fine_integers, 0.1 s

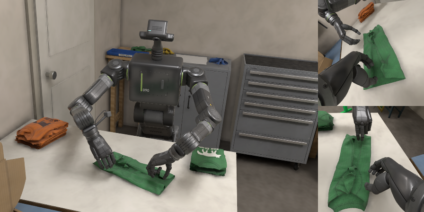R 565 -118 828, -44 9 -89, 66 71 -25, 34, tips 15 22 124, 21 71 125, 4 72 125, -12 72 121, -27 74 109. L 598 114 805, -2 -3 -100, 17 98 -4, 34, tips 15 -22 124, 24 -72 125, 6 -71 126, -10 -40 66, -21 -39 60. Base. Camera 1758 217 1590, -92 -10 -37, -13 99 7
56457,-11771,82842,-10443,-24707,1203,3448,1510,2207,12397,2114,7123,12497,388,7187,12482,-1227,7172,12140,-2745,7382,10891,59787,11394,80546,-2684,-31164,552,3450,1533,-2197,12443,2358,-7167,12496,634,-7127,12550,-984,-4015,6585,-2100,-3887,5960,0,0,0

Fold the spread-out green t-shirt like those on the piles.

56512,-12407,83858,-10798,-25588,919,3437,1520,2135,12405,2117,7117,12499,375,7152,12492,-1224,7178,12136,-2737,7389,10888,59855,11756,81724,-2451,-31538,776,3449,1529,-2122,12429,2395,-7202,12576,638,-7142,12556,-989,-4005,6582,-2072,-3885,5959,5,-6,0
